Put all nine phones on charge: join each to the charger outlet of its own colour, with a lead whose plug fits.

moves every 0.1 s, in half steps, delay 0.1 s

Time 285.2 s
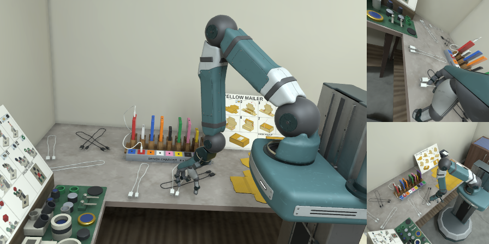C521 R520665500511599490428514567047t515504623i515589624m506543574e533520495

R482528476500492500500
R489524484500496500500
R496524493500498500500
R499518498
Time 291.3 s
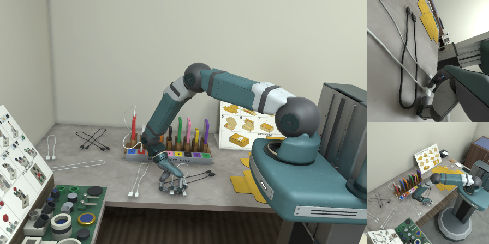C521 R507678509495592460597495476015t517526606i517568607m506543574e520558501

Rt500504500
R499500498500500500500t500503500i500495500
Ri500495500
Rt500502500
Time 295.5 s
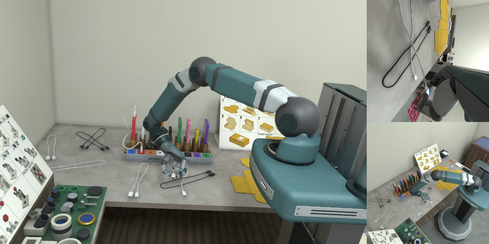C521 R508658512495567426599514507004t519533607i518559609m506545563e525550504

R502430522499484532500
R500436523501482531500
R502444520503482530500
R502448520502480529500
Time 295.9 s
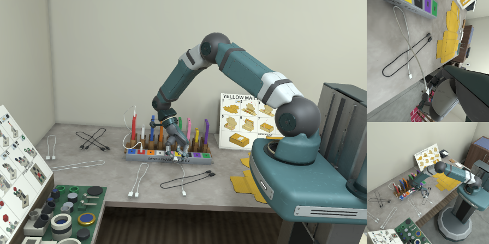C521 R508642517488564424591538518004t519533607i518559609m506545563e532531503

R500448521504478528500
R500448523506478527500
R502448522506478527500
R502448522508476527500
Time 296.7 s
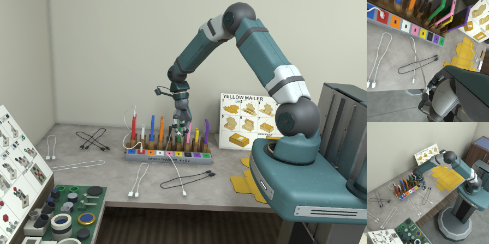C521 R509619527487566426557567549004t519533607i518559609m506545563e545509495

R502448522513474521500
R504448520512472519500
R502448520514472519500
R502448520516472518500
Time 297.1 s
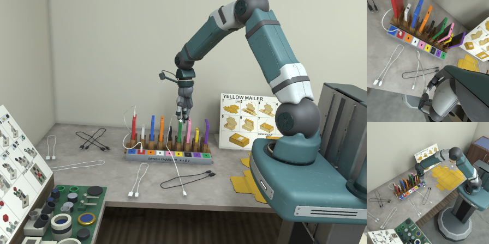C521 R510608532490571430534569564004t519533607i518559609m506545563e552501489

R504446522515472516500
R504446520517472514500
R501446518517472514500
R499444519518472511500
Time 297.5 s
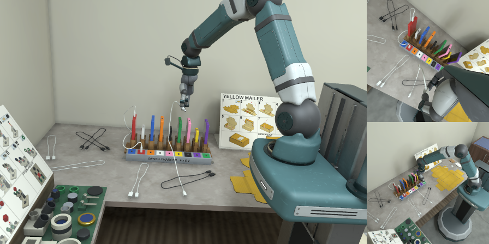C521 R511597536495578437510563577004t519533607i518559609m506545563e558494483

R499442519518472511500
R499442519520472511500
R501442518519472509500
R501444516521472506500
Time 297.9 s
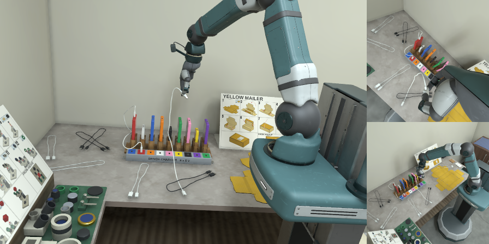C521 R511584541501586449487551585004t519533607i518559609m506545563e563489476

R501444516521472506500
R501444516523472506500
R501444516523472506500
R501444516524474503500
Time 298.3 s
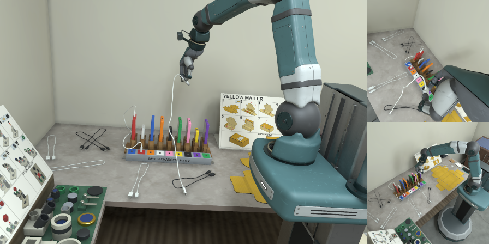C521 R512572546506593464466536587004t519533607i518559609m506545563e568486470

R503446518523474501500
R503446518523474501500
R503444516525474501500
R503444516525476501500
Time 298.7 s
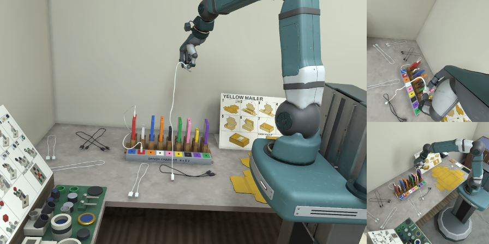C521 R512560550510598483448519583004t519533607i518559609m506545563e572484464

R502450514525478499500
R503470510516486499500
R501490504
hold
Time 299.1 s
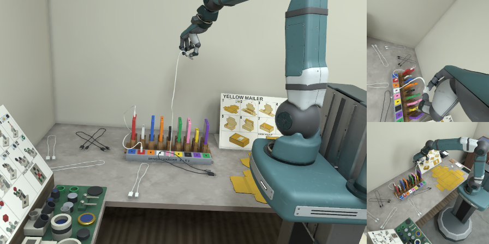C521 R513550554511599502436506576004t519533607i518559609m506545563e575482459

hold
hold
hold
hold
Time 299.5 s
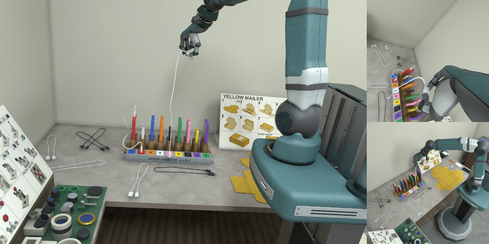C521 R513550554511599502436506576004t519533607i518559609m506545563e575482459

hold
R502500499
hold
R500500500
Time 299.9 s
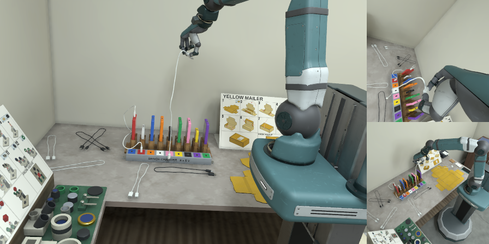C521 R513550554511599502436506576004t519533607i518559609m506545563e575482459

hold
Rt501527480i506475479
hold
hold
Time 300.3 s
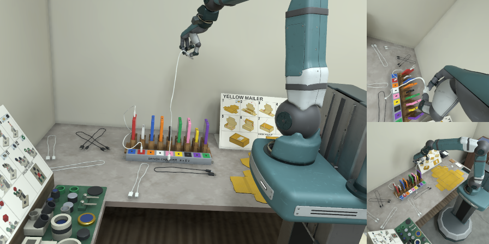C521 R513550554511599502436506576004t519533607i518559609m506545563e575482459

hold
hold
hold
hold
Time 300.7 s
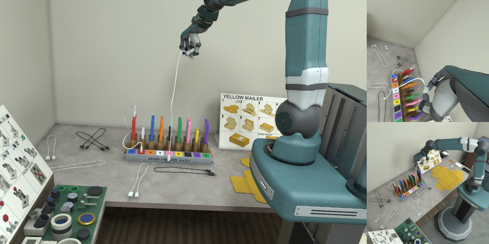C521 R513550554511599502436506576004t518533607i518559609m506545563e575482459

hold
hold
hold
hold
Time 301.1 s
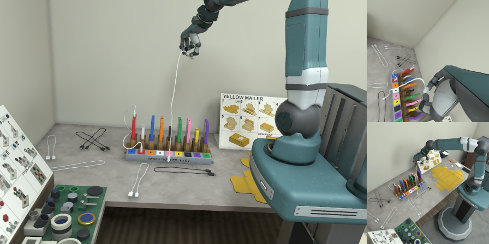C521 R513550554511599502436506576004t518533607i518559609m506545563e575482459

hold
hold
hold
hold
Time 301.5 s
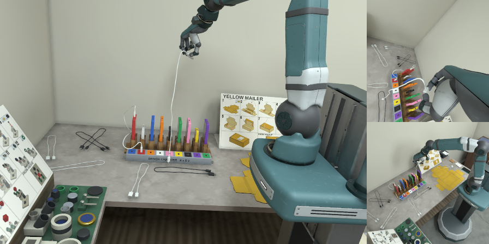C521 R513550554511599502436506576004t518533607i518559609m506545563e575482459

hold
hold
hold
hold
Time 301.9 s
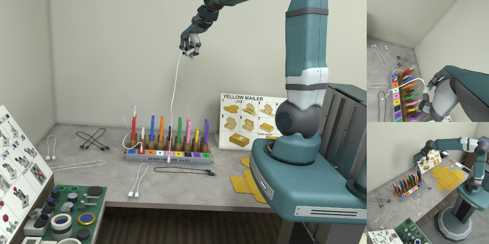C521 R513550554511599502436506576004t518533607i518559609m506545563e575482459

hold
hold
hold
hold
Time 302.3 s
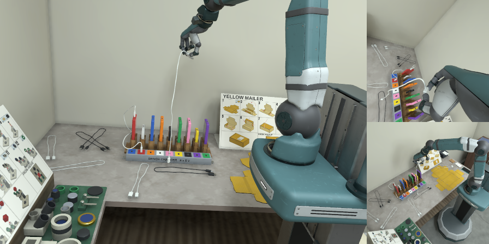C521 R513550554511599502436506576004t518533607i518559609m506545563e575482459

hold
hold
hold
hold
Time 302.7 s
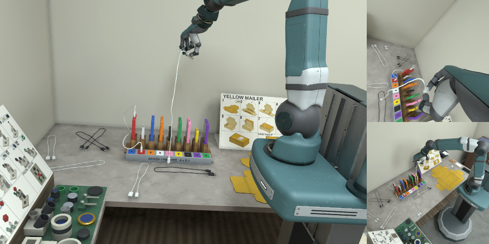C521 R513550554511599502436506576004t518533607i518559609m506545563e575482459

hold
hold
hold
hold
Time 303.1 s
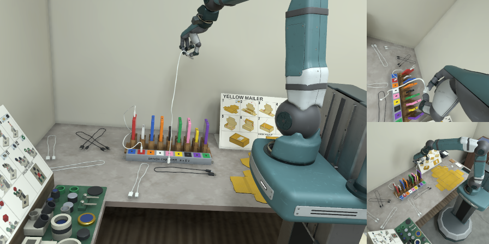C521 R513550554511599502436506576004t518533607i518559609m506545563e575482459

hold
R525502464489500493500
R547504426481498487500
R554508409481498487500
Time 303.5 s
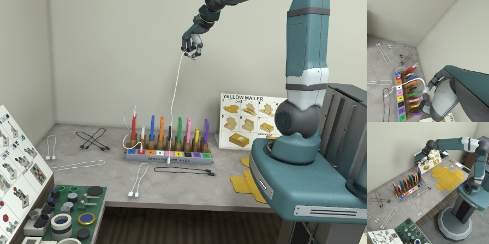C521 R517551549515599497436512576004t518533607i518559609m506545563e576482458

R545522412482498489500
R515554439493496496500
R484584467506492505500
R466596483513490509500
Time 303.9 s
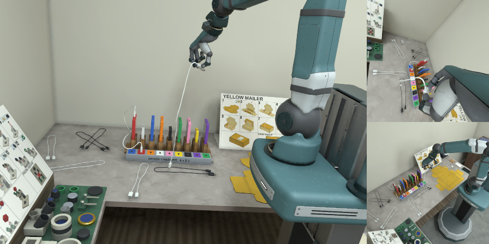C521 R523559533519598490434520573004t518533607i518559609m506545563e582481448

R459598489514490511500
R450596494514490511500
R441592499511488507500
R434588503506488505500
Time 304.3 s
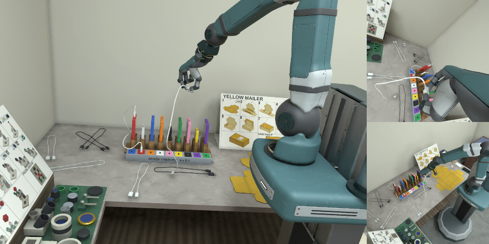C521 R514580532513599501428508569004t518533607i518559609m506545563e579481452

R429586506503490503500
R427584507501490502500
R426582503500488500500
R423580502501488502500
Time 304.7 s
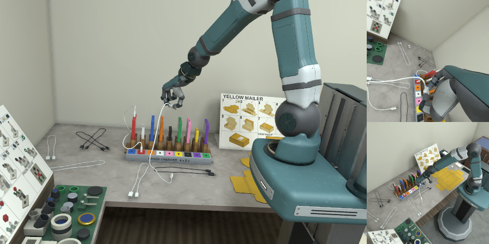C521 R499599533512599503422507562004t518533607i518559609m506545563e565486466

R425580501501490502500
R428582504501494504500
R430584510500498506500
R435586519498504509500
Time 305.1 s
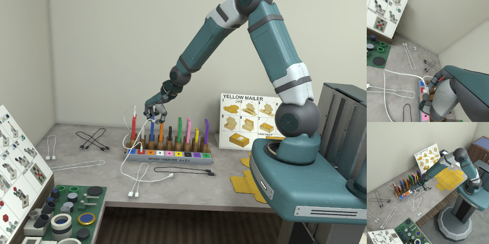C521 R484617535510599504418506558004t518533607i518559609m506545563e549495478

R440588528497510511500
R444588535497512511500
R446588537498514513500
R446588537498514513500
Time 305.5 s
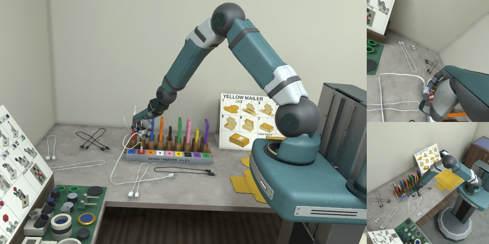C521 R471636541503600501422502563004t518533607i518559609m506545563e535511488

R446588537498514513500
R446588537496516514500
R449582538494518516500
R463562538493522519500
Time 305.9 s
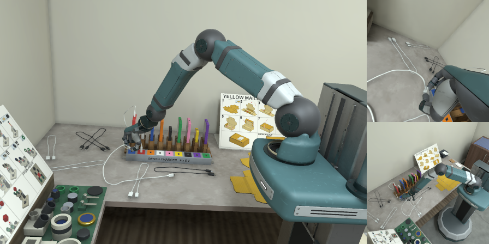C521 R459655549494600498430498571004t518533607i518559609m506545563e526531496

R480538537492526521500
R494516535492528521500
R501506533490530522500
R503500530490530522500
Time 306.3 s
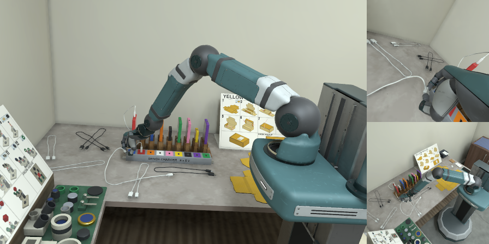C521 R454662556479597494446494584004t518533607i518559609m506545563e523543501

R505500530490528522500
R507502531490528522500
R507502531490528522500
R505500530488528522500
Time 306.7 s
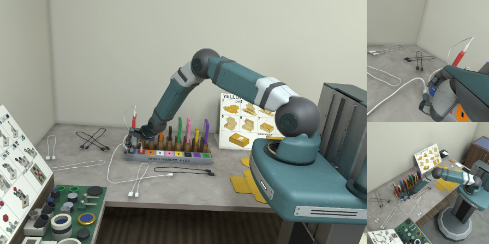C521 R455662563461592492467494594004t518533607i518559609m506545563e525546503

R507502529488528522500
R509502531490526524500
R507502531490526524500
R507502529488526524500
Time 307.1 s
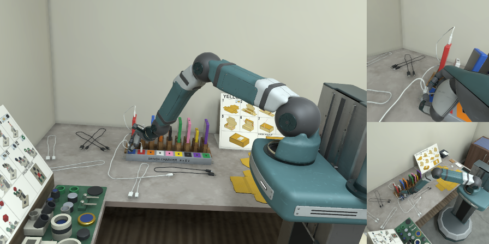C521 R455662569444583495488498599004t518533607i518559609m506545563e526550506

R508502527490524522500t503528480i506473479
R505500517494514514500
hold
hold
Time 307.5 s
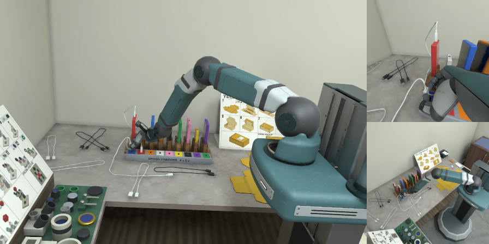C521 R456662574433574498501504600004t518533607i518559609m506545563e528553508

hold
R503504503500502500500
R504506507
R502508506
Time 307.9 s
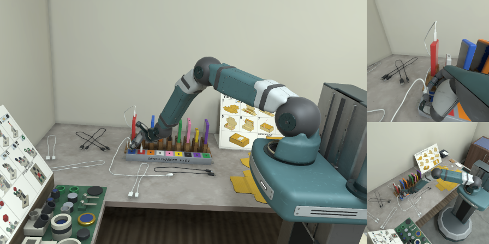C521 R456663575433574498502504600004t517533607i518559609m506545563e528553508

R501510502
R500514500
R499514498
R499508498
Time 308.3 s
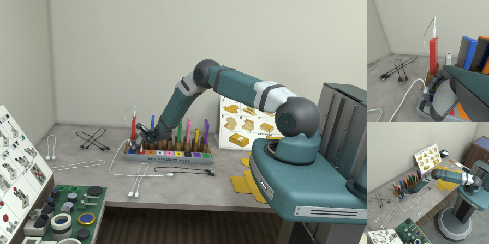C521 R456665575433574498502504600004t517533607i518559610m506545563e528556508

R499506498
R500506500500500500500
hold
hold
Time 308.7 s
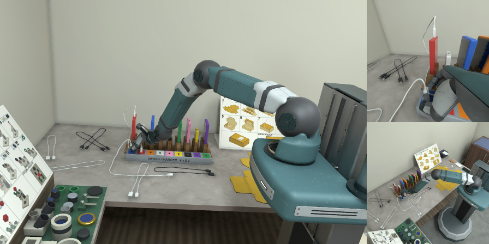C521 R457665575433574499502504600004t517533607i518559610m506545563e528556509

R502506499
R504506499
R506506498
R508506500
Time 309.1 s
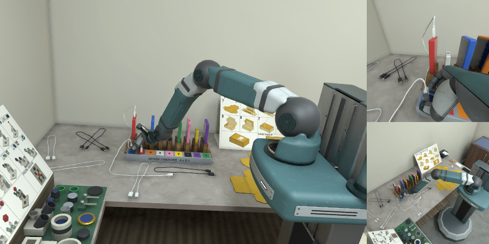C521 R457665575433574499502504600004t517533607i518559610m506545563e528556509

R508506500500502500500
R506506500
R504506501500498494500
R502506499500494487500
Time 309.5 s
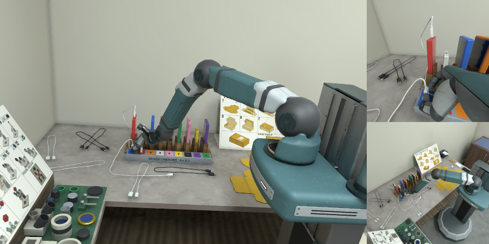C521 R458666575433574499503503600004t518533607i518559610m506545563e528556509

R502504501502490485500
R501506502504490484500
R501506502506488486500
R501506502507488488500
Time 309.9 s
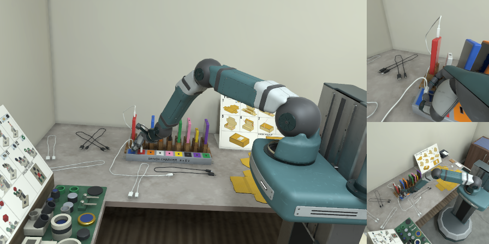C521 R458666576441581496495501600004t518533607i518559609m506545563e528555509

R501506502508490491500
R502506499508494498500
R501502496506496500500
R503502495
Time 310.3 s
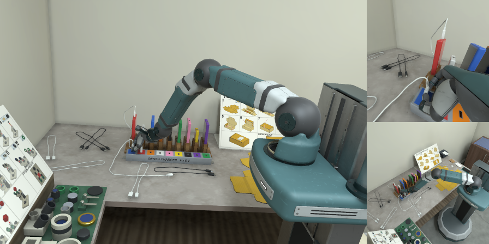C521 R458666576445583497489496599004t518533607i518559609m506545563e528555509

hold
R501502498
hold
hold
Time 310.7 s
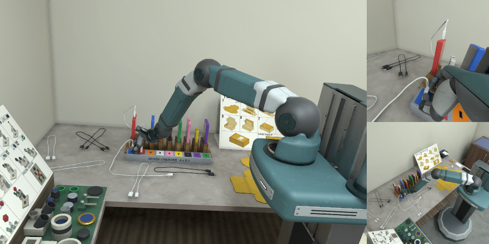C521 R458666576445583498489495599004t518533607i518559609m506545563e528555509

R499506498498502501500t504529478i507472477
R498506501
R496508501501496496500
R496508499502494493500
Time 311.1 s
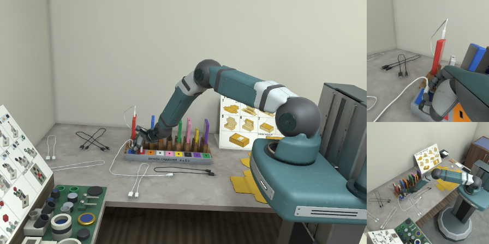C521 R458666576445583498489496599004t519533607i518559609m506545563e528556509

R499508498499502502500
R501510498496510514500
R499510498497504505500
R498510499500494492500
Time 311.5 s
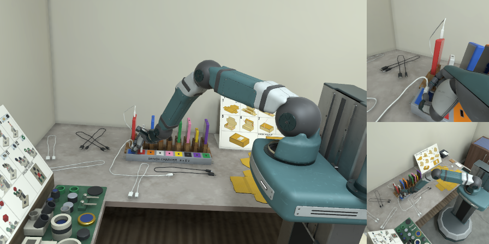C521 R458667576442581499491496600004t519533607i518559609m506545563e528556509

R498514499500496494500
R499516498501500502500
R499520496499502502500
R499522496
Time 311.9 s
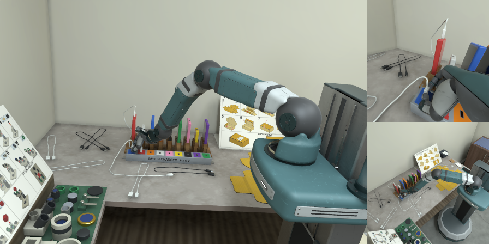C521 R458667576444583498489495599004t519533607i518559609m506545563e528557509

hold
R499516496
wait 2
R499508498
R502500499500500500500t502529479
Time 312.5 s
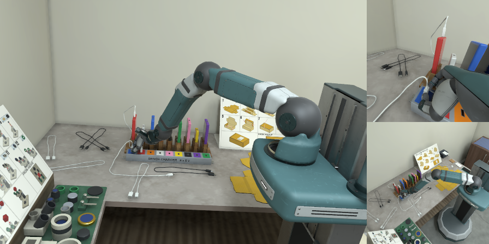C521 R458668576444583498490495599004t519533607i518559609m506545563e528558509

Rt501522487i505479485m500499503
Rt499506495i502495494m500498507
Rt498494500i499508498m500500508
R500500500t498491499i499510498m500500510
